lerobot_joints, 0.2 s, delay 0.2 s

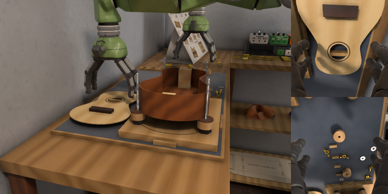R joints 9 -32 77 58 135 129 -48, 438 -250 104, 0 1 -100, -99 11 0, 126, tips 18 -71 147, 18 71 147, -18 71 146, -18 -71 146. L joints -10 32 21 38 36 -111 -133, 624 98 65, 0 0 -100, 100 2 0, 113, tips 18 65 147, 18 -64 147, -18 -64 147, -18 64 147. Torso joints 776. Base. Camera 324 726 293, 28 -90 -34, -95 -30 0
{"right_j1.pos": 8.7, "right_j2.pos": -32.3, "right_j3.pos": 77.1, "right_j4.pos": 57.7, "right_j5.pos": 134.6, "right_j6.pos": 128.6, "right_j7.pos": -48.2, "right_grip.pos": 100, "right_thumb_x.pos": 18.4, "right_thumb_y.pos": -71.3, "right_thumb_z.pos": 146.8, "right_index_x.pos": 18.4, "right_index_y.pos": 70.7, "right_index_z.pos": 146.8, "right_middle_x.pos": -18.4, "right_middle_y.pos": 71.5, "right_middle_z.pos": 146.3, "right_ring_x.pos": -18.4, "right_ring_y.pos": -71.1, "right_ring_z.pos": 146.5, "left_j1.pos": -10.4, "left_j2.pos": 32.3, "left_j3.pos": 20.7, "left_j4.pos": 38.2, "left_j5.pos": 36.1, "left_j6.pos": -111.2, "left_j7.pos": -132.6, "left_grip.pos": 90, "left_thumb_x.pos": 18.4, "left_thumb_y.pos": 65.0, "left_thumb_z.pos": 146.7, "left_index_x.pos": 18.4, "left_index_y.pos": -64.4, "left_index_z.pos": 146.8, "left_middle_x.pos": -18.4, "left_middle_y.pos": -64.4, "left_middle_z.pos": 146.8, "left_ring_x.pos": -18.4, "left_ring_y.pos": 64.4, "left_ring_z.pos": 146.8, "t1.pos": 775.9, "forward.pos": 0.0, "left.pos": 0.0, "turn_left.pos": 0.0}

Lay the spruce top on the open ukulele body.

{"right_j1.pos": 8.8, "right_j2.pos": -32.2, "right_j3.pos": 76.8, "right_j4.pos": 57.7, "right_j5.pos": 134.0, "right_j6.pos": 128.2, "right_j7.pos": -47.8, "right_grip.pos": 100, "right_thumb_x.pos": 18.4, "right_thumb_y.pos": -71.5, "right_thumb_z.pos": 146.9, "right_index_x.pos": 18.4, "right_index_y.pos": 70.6, "right_index_z.pos": 146.9, "right_middle_x.pos": -18.4, "right_middle_y.pos": 71.4, "right_middle_z.pos": 146.4, "right_ring_x.pos": -18.4, "right_ring_y.pos": -71.6, "right_ring_z.pos": 146.5, "left_j1.pos": -10.4, "left_j2.pos": 32.3, "left_j3.pos": 20.7, "left_j4.pos": 38.2, "left_j5.pos": 36.1, "left_j6.pos": -111.2, "left_j7.pos": -132.5, "left_grip.pos": 90, "left_thumb_x.pos": 18.4, "left_thumb_y.pos": 64.9, "left_thumb_z.pos": 146.8, "left_index_x.pos": 18.4, "left_index_y.pos": -64.8, "left_index_z.pos": 146.8, "left_middle_x.pos": -18.4, "left_middle_y.pos": -64.8, "left_middle_z.pos": 146.8, "left_ring_x.pos": -18.4, "left_ring_y.pos": 64.8, "left_ring_z.pos": 146.8, "t1.pos": 775.9, "forward.pos": 0.1, "left.pos": 0.0, "turn_left.pos": 0.0}
